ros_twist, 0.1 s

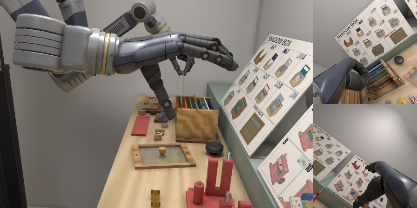R 528 -404 293, 70 13 -71, 70 12 71, 96, tips 15 -12 123, 21 106 124, 4 106 125, -13 107 122, -28 104 102. L 525 97 217, 11 -1 -99, -99 -1 -11, 0, tips 15 -39 124, 23 -53 125, 6 -52 125, -11 -43 56, -22 -42 51. Base. Camera 484 -836 406, -4 95 -31, 100 6 3

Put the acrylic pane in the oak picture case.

right_twist: {linear: {x: 0.000, y: 0.000, z: 0.000}, angular: {x: 0.00, y: 0.00, z: 0.00}}
right_gripper: {position: 0.096}
right_thumb: {thumb_x: 0.000, thumb_y: 0.000, thumb_z: 0.000}
right_index: {index_x: 0.000, index_y: 0.000, index_z: 0.000}
right_middle: {middle_x: 0.000, middle_y: 0.000, middle_z: 0.000}
right_ring: {ring_x: 0.000, ring_y: 0.000, ring_z: 0.000}
right_little: {little_x: 0.000, little_y: 0.000, little_z: 0.000}
left_twist: {linear: {x: 0.000, y: -0.009, z: -0.021}, angular: {x: 0.06, y: 0.11, z: -0.17}}
left_gripper: {position: 0.000}
left_thumb: {thumb_x: 0.000, thumb_y: 0.000, thumb_z: 0.000}
left_index: {index_x: 0.000, index_y: 0.000, index_z: 0.000}
left_middle: {middle_x: 0.000, middle_y: 0.000, middle_z: 0.000}
left_ring: {ring_x: 0.000, ring_y: 0.000, ring_z: 0.000}
left_little: {little_x: 0.000, little_y: 0.000, little_z: 0.000}
cmd_vel: {linear: {x: 0.000, y: 0.000}, angular: {z: 0.00}}
